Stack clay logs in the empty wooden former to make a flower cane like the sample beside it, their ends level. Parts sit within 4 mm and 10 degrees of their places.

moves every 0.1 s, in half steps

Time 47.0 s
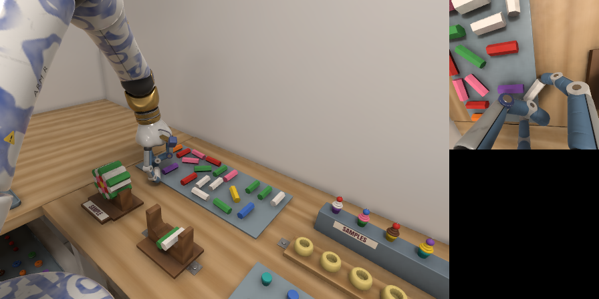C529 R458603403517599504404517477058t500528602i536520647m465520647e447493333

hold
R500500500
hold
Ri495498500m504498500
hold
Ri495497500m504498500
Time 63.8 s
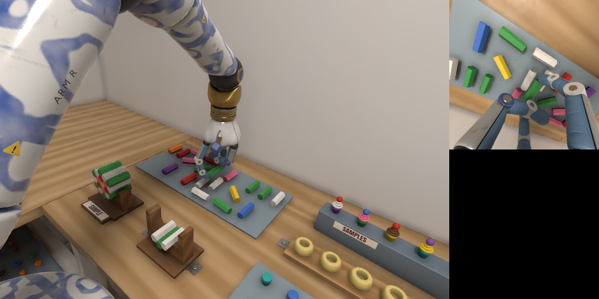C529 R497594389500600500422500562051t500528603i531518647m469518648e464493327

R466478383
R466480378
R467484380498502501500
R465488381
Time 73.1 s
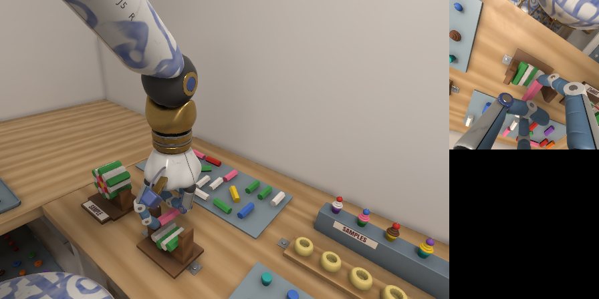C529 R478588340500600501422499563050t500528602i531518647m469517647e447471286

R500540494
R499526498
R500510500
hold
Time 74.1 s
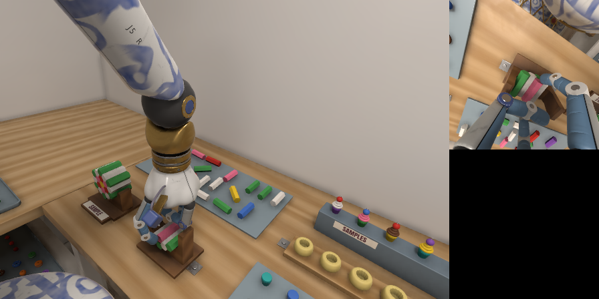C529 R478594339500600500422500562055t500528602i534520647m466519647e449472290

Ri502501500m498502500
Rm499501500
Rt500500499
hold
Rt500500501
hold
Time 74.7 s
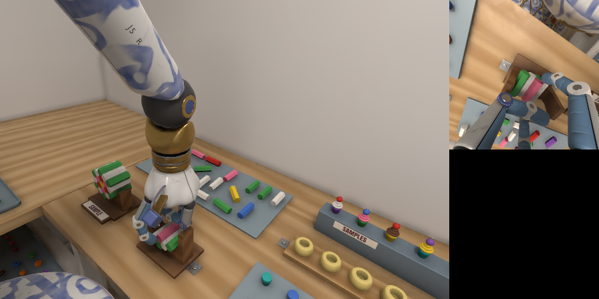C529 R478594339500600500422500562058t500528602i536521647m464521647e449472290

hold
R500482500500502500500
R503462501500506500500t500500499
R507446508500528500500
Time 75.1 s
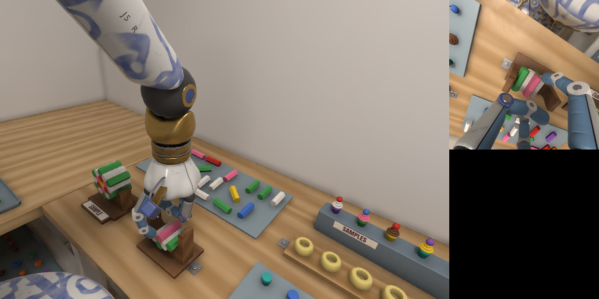C529 R478589339500600500425500566058t500528602i536521647m464521647e447471288

R515442520500554500500
R523458530500572500500
R528480537500578500500
R530500543500578500500t500500501
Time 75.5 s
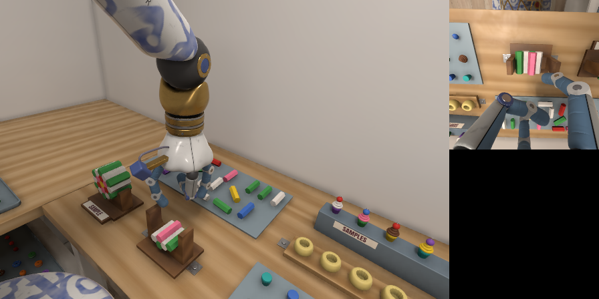C529 R483581346500600500468500595058t500528602i536521647m464521647e447471288

R528510545500580500500
R526516546500580500500t500500499
R526518546502580499500
R527522548502580499500t500500499e513518555
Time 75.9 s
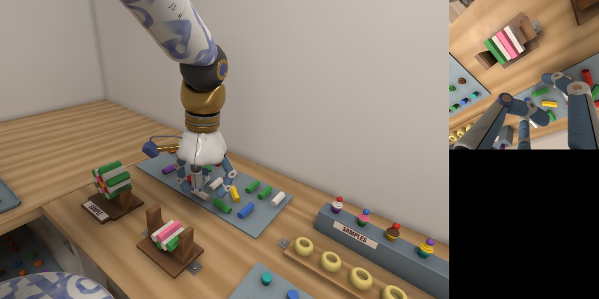C529 R489585356500600500526501597058t500528601i536521647m464521647e452474298

R528524550502578499500t500500501
R528528552502572499500
R529532547502562499500
R525536536502538499500
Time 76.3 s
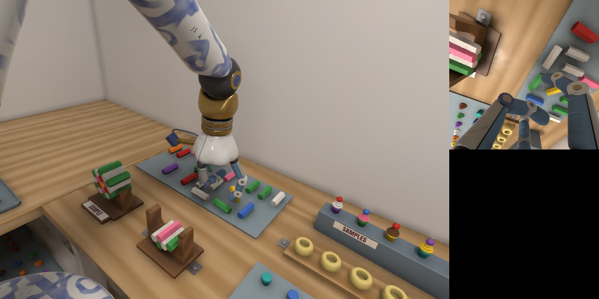C529 R495592366499600500568501573058t500528602i536521647m464521647e456480311

R516532522501516497500
R507522508t500500499
R501512502
R500506500t500501500
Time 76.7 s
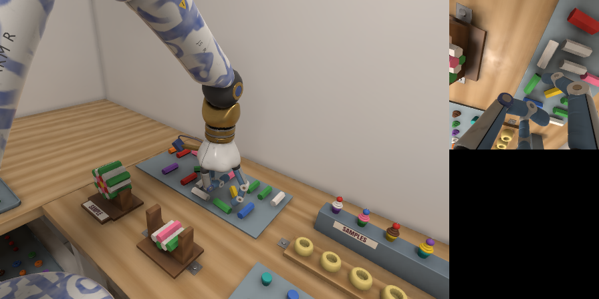C529 R497596368500600500571500570059t500528602i536521647m464521647e457483316

Rt500500501
hold
hold
R503508503
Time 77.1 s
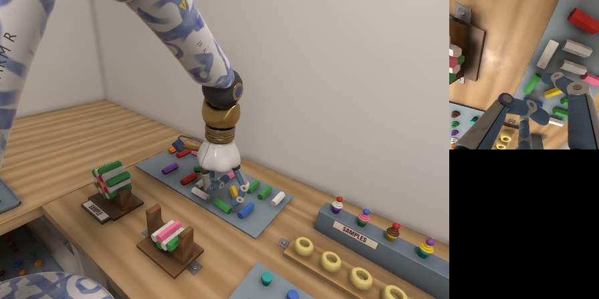C529 R497596368500600500571500570059t500528603i536521647m464521647e458483316

R506516504500502500500t500500499
R504522505
R501522502t500501500
R500520500t500500501
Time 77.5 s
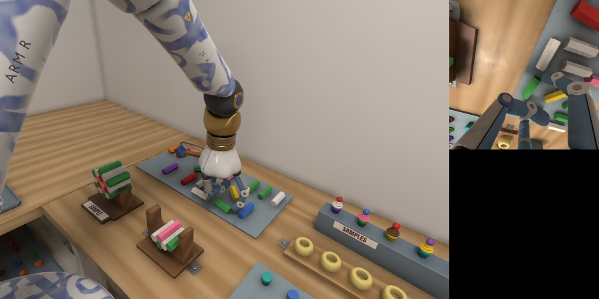C529 R497601369500600500572500570059t500529602i536521647m464521647e459485319

R500518500
R500514500
R500508500t500500499
hold
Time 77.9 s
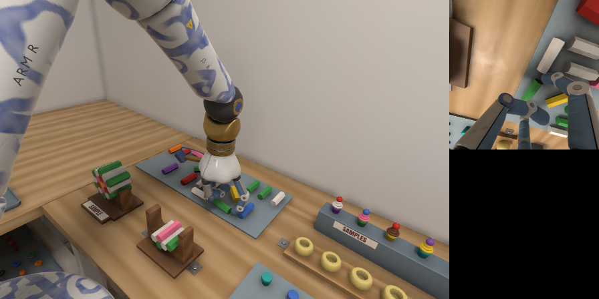C529 R497603369500600500572500570059t500528602i536521647m464521647e460486320

hold
hold
Rt500500501i496497500m504497500
hold
Ri496497500m504497500
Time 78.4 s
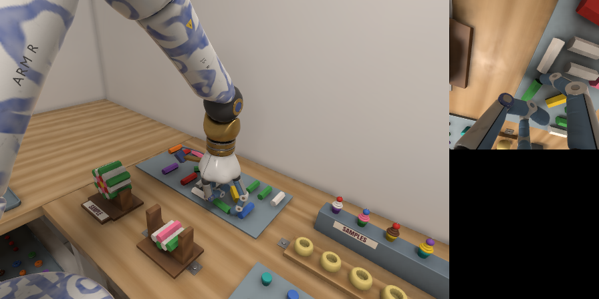C529 R497603369500600500572500570054t500528603i533519647m467519647e460486320

Rt500500499i496498500m504498500
hold
Ri496498499m504498499
Rt500500501i494498499m506498499
Rt500500501i493498499m507498499
Ri493499499
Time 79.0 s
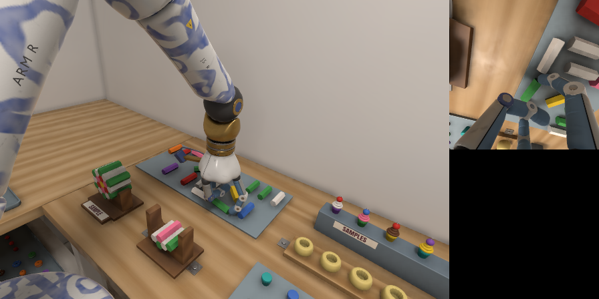C529 R497603369500600500572500570051t500529602i531517647m469517647e460486320

Ri492499499m507499499
Ri492500498
hold
R499498498
R497482497500496500500
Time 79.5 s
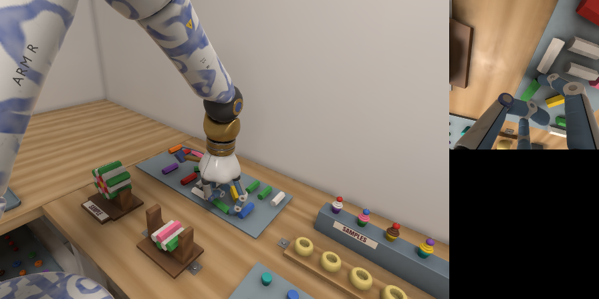C529 R497603369500600500572500570051t500529603i530517647m469517647e460486320

R493464492500490500500
R483450474500466500500
R473446459500442500500
R470450451500426500500
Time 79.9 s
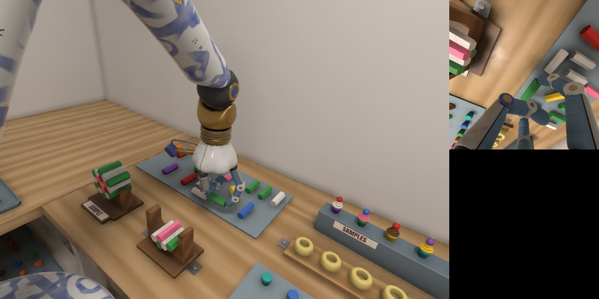C529 R494594364501600501553499585050t500529603i530518647m469517647e457480311

R470460451498420501500
R471466453498418501500
R469470454498420501500
R467472454498420501500
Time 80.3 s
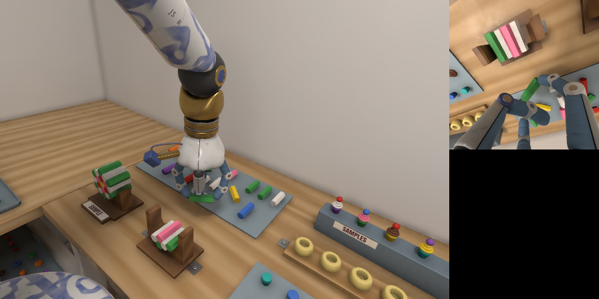C529 R488586354501600501497499600051t500529603i530518647m469517647e452474297

R466476457496418501500
R463484460496418501500
R460494463498420501500
R459516472498430501500
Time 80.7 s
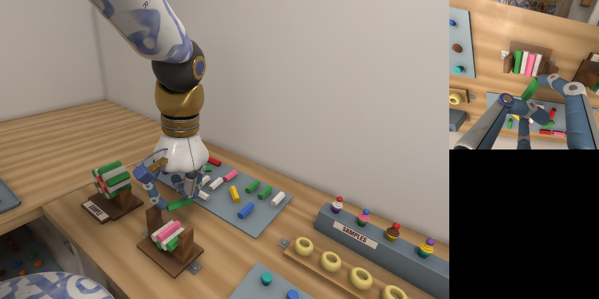C529 R480582345500600500441500580051t500529603i530518647m469517647e447471287

R460536482498444501500
R471546495500466500500
R482544502
R491532505501498502500
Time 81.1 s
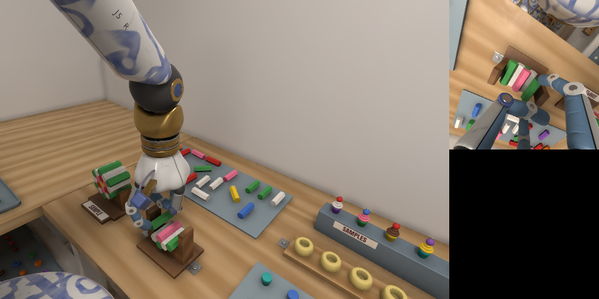C529 R473591343501600500421500561051t500529603i530518647m469517647e447471290

R495520504
hold
R500502500
hold
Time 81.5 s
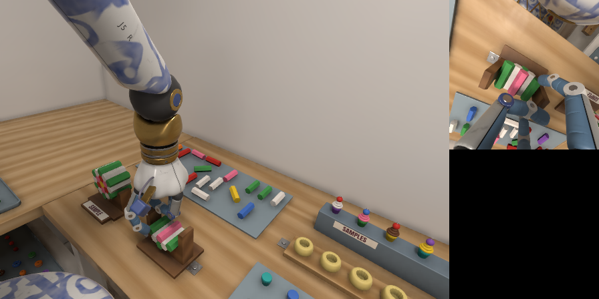C529 R472594344500600500421500561051t500529603i530518646m468517647e448472292

hold
Ri504502500m496502500
hold
Ri504503500m496503500
Rt500500499i505503500m497502500
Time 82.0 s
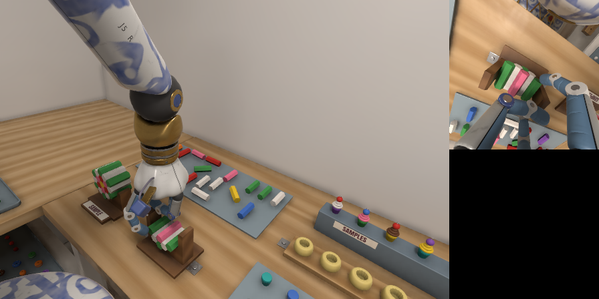C529 R472594344500600500421500561055t500529603i533519647m465519647e448472292

Ri503502500m499501500
Ri501500500
Rt500500501
hold
hold
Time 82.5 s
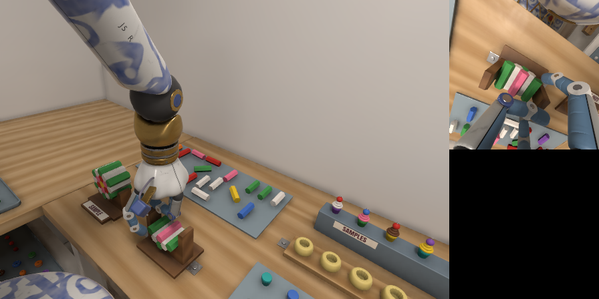C529 R472594344500600500421500561058t500529602i536521646m464520647e448472292

R500480500
R499456504t500500499
R500436523
R501428551501500502500
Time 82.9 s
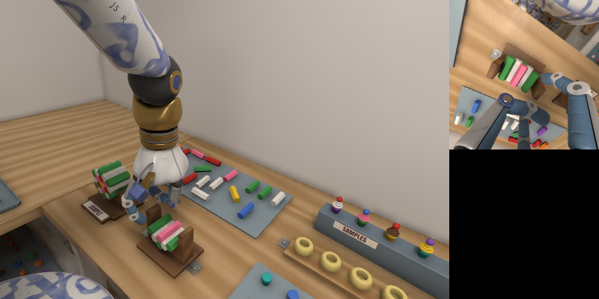C529 R472585346500600501421499561058t500529602i536520647m464520647e446471288

R502442586502500506500
R503464613505500507500
R505490630505500507500
R503508630506502506500
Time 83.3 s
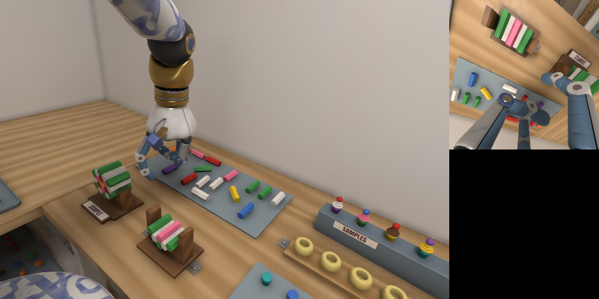C529 R473577367496600502421495561058t500529602i536520647m464520647e450474299

R503520630506502506500
R503526630506500506500
R501532631508500506500
R501534626508500506500
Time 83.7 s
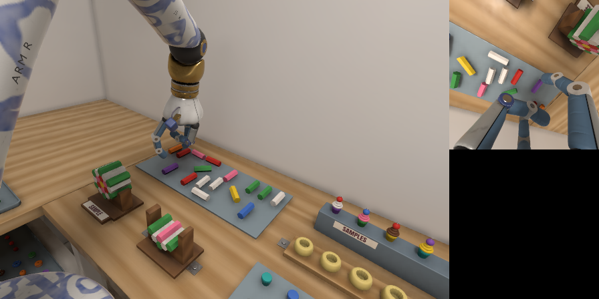C529 R473582395491599506422490562058t500529602i536520647m464520647e458485319

R501536626508502506500
R503536624508502506500
R502536609506500504500
R500536593505500502500
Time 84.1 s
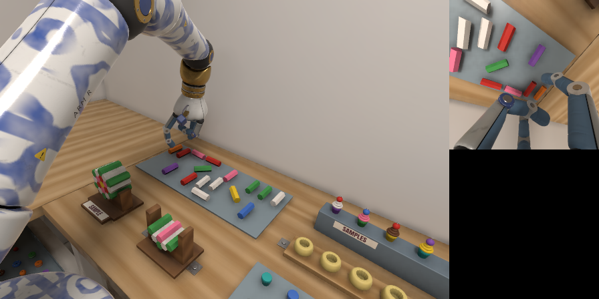C529 R473589420487599509423484562058t500529602i536520647m464520647e462503338

R500536568
R500534544
R501526521
R501516508
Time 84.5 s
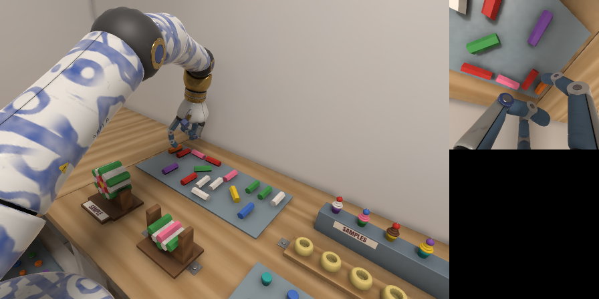C529 R473596430487599510423483562058t500529602i536520647m464520647e463515346

hold
R500502500
hold
hold
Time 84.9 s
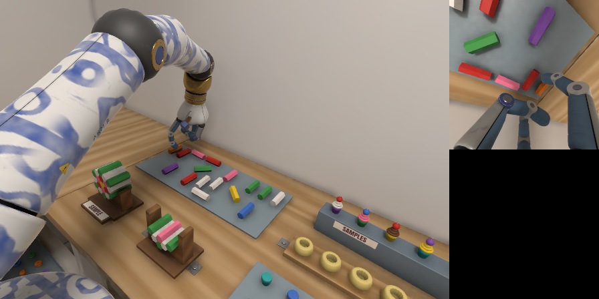C529 R473597430487599511423483562058t500529602i536520647m464520647e463516346

R497502499494500494500
R495506498488500485500
R493508498485500482500
R493508498488500483500
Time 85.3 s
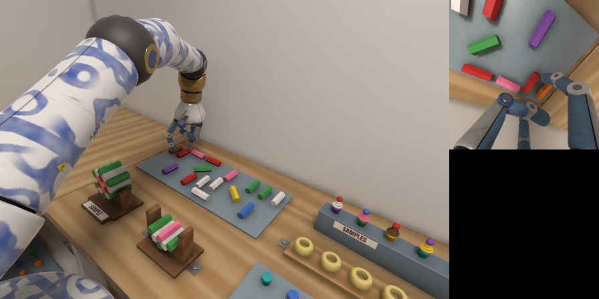C529 R472598429495600504422494562058t500529602i536520647m464520647e459519349

R496516499492500488500
R498520501
R502522499
R502520499
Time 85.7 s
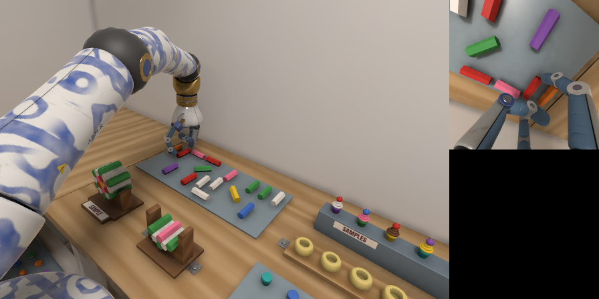C529 R472602429500600500422500562058t500529602i536520647m464520647e457522351

R500516500
R500510500
R500504500
hold
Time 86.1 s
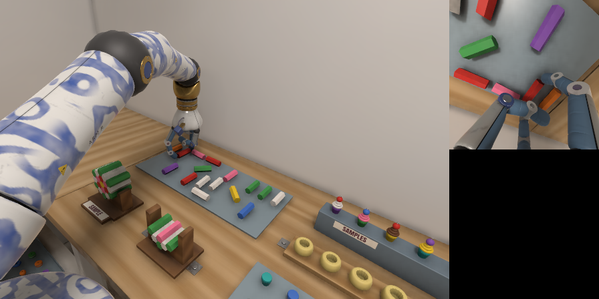C529 R472604429500600500422500562058t500529602i536520647m464520647e457523351

hold
Ri496498500m505498499
hold
Ri496498500
Rt500500501i496498500m504498500
Ri496498500
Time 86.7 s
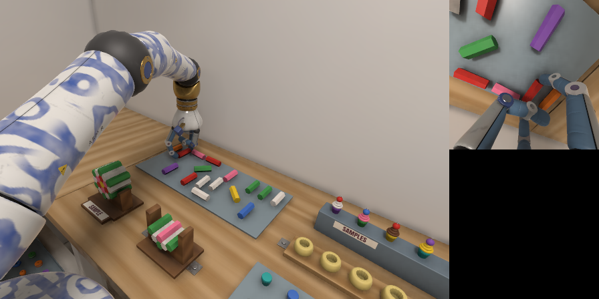C529 R472604429500600500422500562053t500529602i532519647m468518646e457523351

hold
Rt500500499i496498500m504499500
Ri495498500
Ri494498499m505499500
Ri493498498m506499499
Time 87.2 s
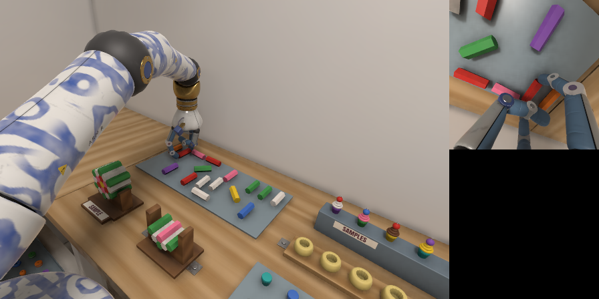C529 R472604429500600500422500562051t500529602i531517647m469518647e457523351

Rt500500501i493499499m507499499
hold
R499496498
R500480494
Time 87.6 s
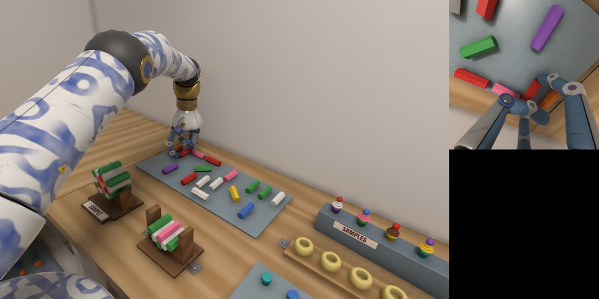C529 R472604429500600500422500562051t500529603i531517647m469518647e457522351

R501460485
R506442449
R510438412e494384432
R511444384
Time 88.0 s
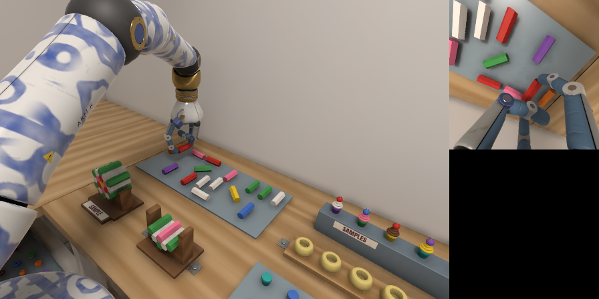C529 R473594419500600501422500562051t500529603i531517647m469518647e456507342

R509454372
R511462367
R512468365
R512472365
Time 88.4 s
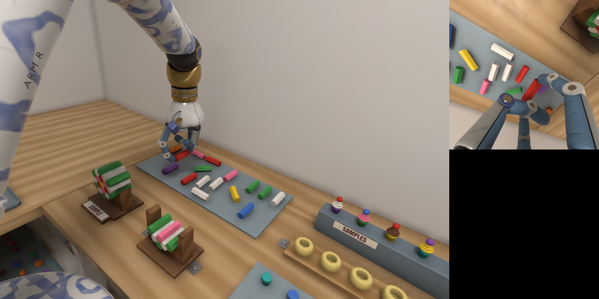C529 R476585392500600501422499562051t500529603i531517647m469518647e455485321

R512474365496502501500
R512480365
R512484363
R511492365
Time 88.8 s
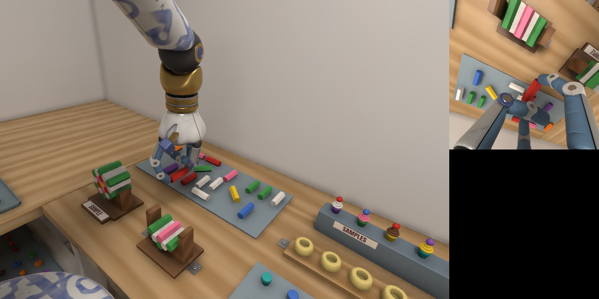C529 R478580364500600501422499563051t500529603i531517647m469518647e450474299

R511502371
R510516389
R507530411
R504544444
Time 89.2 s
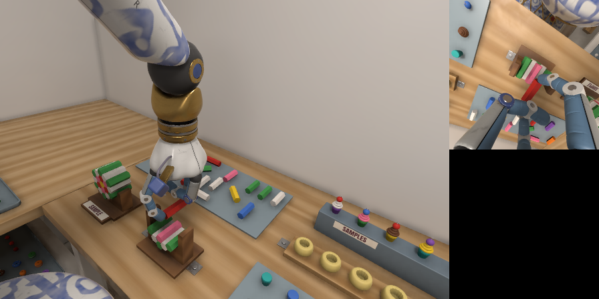C529 R481583340500600501422500563051t500529603i531517647m469518647e446470285

R503546472498500501500
R501538491
R499524498
R500512500
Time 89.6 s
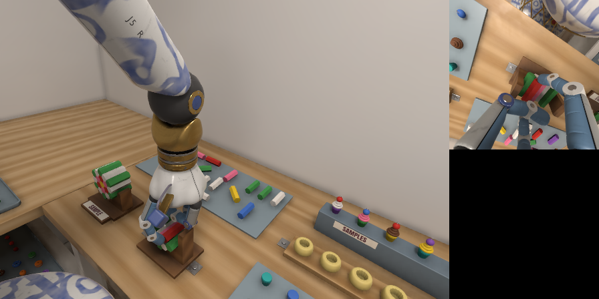C529 R481592336500600500422500563051t500529603i531517647m469518647e448471288

hold
hold
hold
Ri504503500m496502500
hold
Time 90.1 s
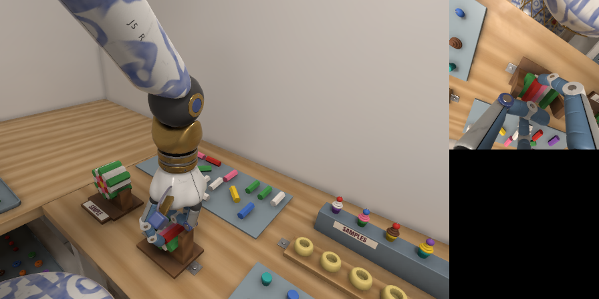C529 R481592336500600500422500563051t500529603i531517648m469518647e448471288

Ri504503500m496503500
Ri504502500m497502500
hold
Rt500500499i501501499
Rm500500499
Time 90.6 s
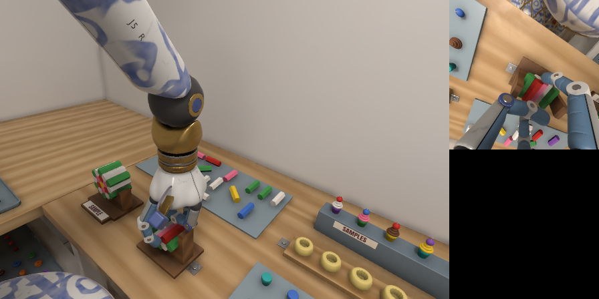C529 R481592336500600500422500563059t500529602i536521647m464520647e448471288

Rt500499500
Rt500500501
hold
hold
R500478500t500500499
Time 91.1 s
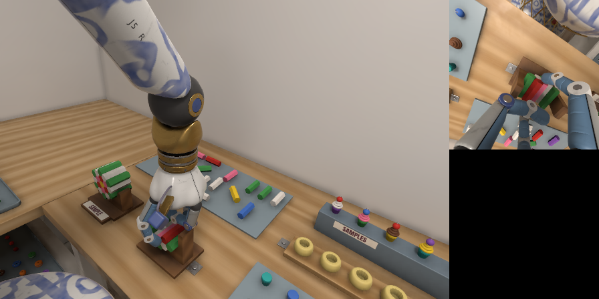C529 R481592336500600500422500563058t500529603i536521647m465520646e448471288

R501458502
R500444517
R501444540
R501464578t500500501
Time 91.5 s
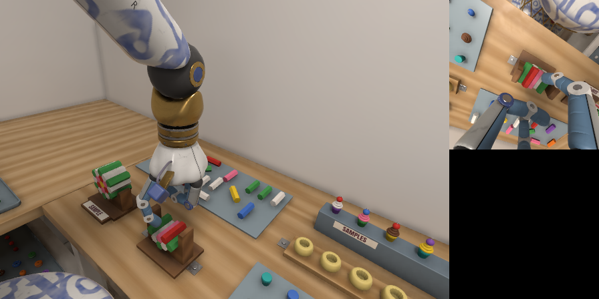C529 R481581340500600500422500563058t500529602i536521647m465520646e446470284

R499488608
R499512625
R499524627500498500500t500500499
R499532627
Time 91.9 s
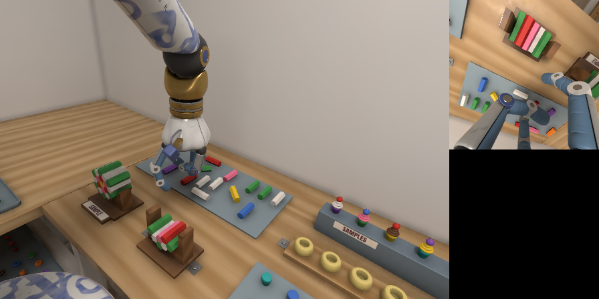C529 R481582365500600499422500563058t500529603i536521647m465520646e452475302

R501538625
R500540610t500500501
R500538591
R499538566
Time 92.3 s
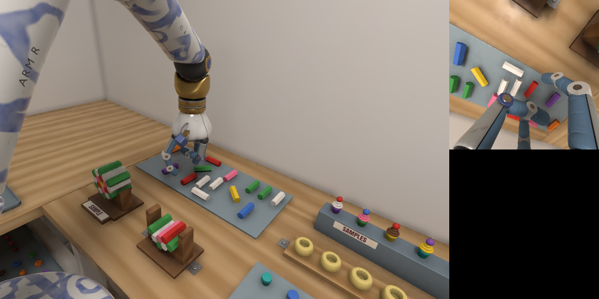C529 R480590388499600498422501562058t500529602i536521647m465520646e458486322

R500536542
R500526519t500500499
R502516506
hold
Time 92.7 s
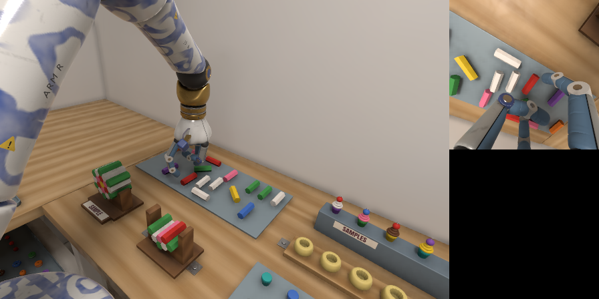C529 R480596394500600499422500562058t500529602i536521647m465520646e459491327

hold
Rt500500501
hold
R500502500
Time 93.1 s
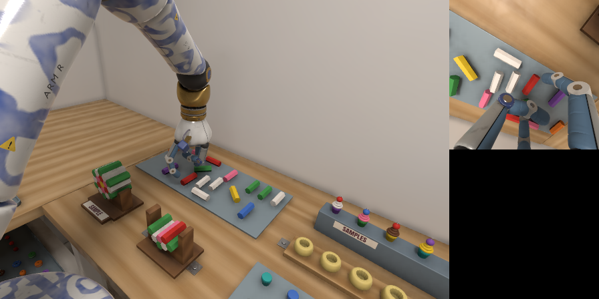C529 R480596394500600500422500562058t500529603i536521647m465520646e459491327

R501508502t500500499
R503514503
R503518503e495508510
R503522501t500500501
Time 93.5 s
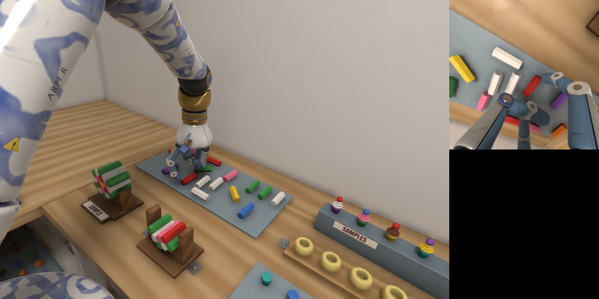C529 R481600394500600500422500562058t500529602i536521647m465520646e459492329

R500524500
R500520500
R500514500
R500510500t500500499
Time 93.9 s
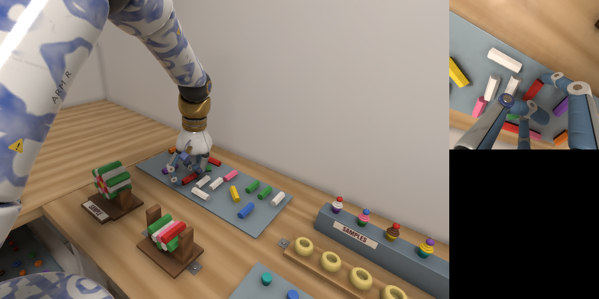C529 R481604395500600500422500562058t500529603i536521647m465520646e459494330

hold
hold
hold
Ri496498500m504498500
hold
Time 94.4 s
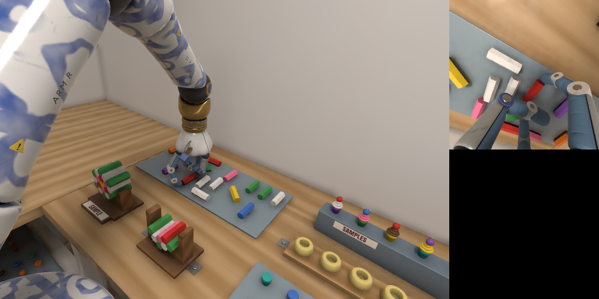C529 R481604395500600500422500562056t500529602i535520647m466520646e459494331

Ri496498500
Ri496498500m504498500
Ri496498500
Ri496498500m504498500
Ri496497500
Ri495497499m504499500
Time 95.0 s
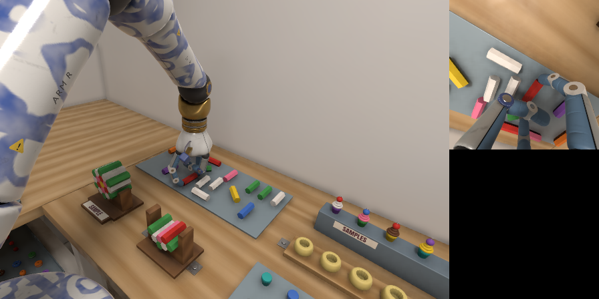C529 R481604395500600500422500562051t500529602i532517647m469517647e459494331

Ri494498499m505499500
Ri493499498m506499499
Ri492500499m507499499
hold
